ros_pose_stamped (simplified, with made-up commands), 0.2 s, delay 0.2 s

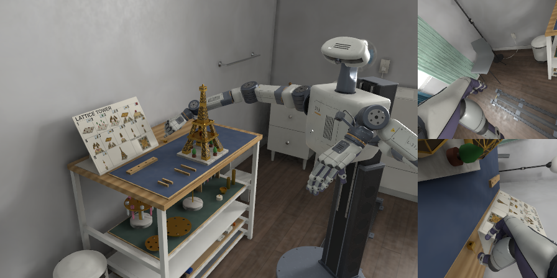R 596 -725 55, 45 -53 -72, 76 65 0, 18, tips 15 24 124, 15 70 126, 6 43 74, -10 40 66, -21 39 59. L 406 363 299, 0 0 -100, -100 0 0, 96, tips 15 12 123, 21 -106 124, 4 -106 125, -13 -107 122, -28 -104 102. Base. Camera 1042 1034 806, -34 -85 -40, -93 36 1
right_pose: {position: {x: 0.5962, y: -0.7250, z: 0.0552}, orientation: {x: 0.387, y: 0.842, z: -0.156, w: 0.341}}
right_gripper: {position: 0.0178}
right_thumb: {thumb_x: 0.0151, thumb_y: 0.0239, thumb_z: 0.1244}
right_index: {index_x: 0.0151, index_y: 0.0700, index_z: 0.1257}
right_middle: {middle_x: 0.0065, middle_y: 0.0433, middle_z: 0.0740}
right_ring: {ring_x: -0.0097, ring_y: 0.0401, ring_z: 0.0660}
right_little: {little_x: -0.0210, little_y: 0.0388, little_z: 0.0594}
left_pose: {position: {x: 0.4057, y: 0.3630, z: 0.2988}, orientation: {x: 0.707, y: -0.707, z: 0.000, w: 0.000}}
left_gripper: {position: 0.0960}
left_thumb: {thumb_x: 0.0150, thumb_y: 0.0120, thumb_z: 0.1231}
left_index: {index_x: 0.0211, index_y: -0.1057, index_z: 0.1242}
left_middle: {middle_x: 0.0040, middle_y: -0.1062, middle_z: 0.1253}
left_ring: {ring_x: -0.0126, ring_y: -0.1069, ring_z: 0.1215}
left_little: {little_x: -0.0282, little_y: -0.1044, little_z: 0.1022}
base: {forward: 0.0000, left: 0.0000, turn_left: 0.000}

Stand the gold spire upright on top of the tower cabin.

right_pose: {position: {x: 0.5991, y: -0.7281, z: 0.0370}, orientation: {x: 0.390, y: 0.841, z: -0.157, w: 0.341}}
right_gripper: {position: 0.0173}
right_thumb: {thumb_x: 0.0152, thumb_y: 0.0240, thumb_z: 0.1248}
right_index: {index_x: 0.0151, index_y: 0.0696, index_z: 0.1257}
right_middle: {middle_x: 0.0065, middle_y: 0.0433, middle_z: 0.0741}
right_ring: {ring_x: -0.0098, ring_y: 0.0402, ring_z: 0.0662}
right_little: {little_x: -0.0207, little_y: 0.0388, little_z: 0.0594}
left_pose: {position: {x: 0.4055, y: 0.3632, z: 0.2988}, orientation: {x: 0.707, y: -0.707, z: 0.000, w: 0.000}}
base: {forward: 0.0001, left: 0.0001, turn_left: 0.000}
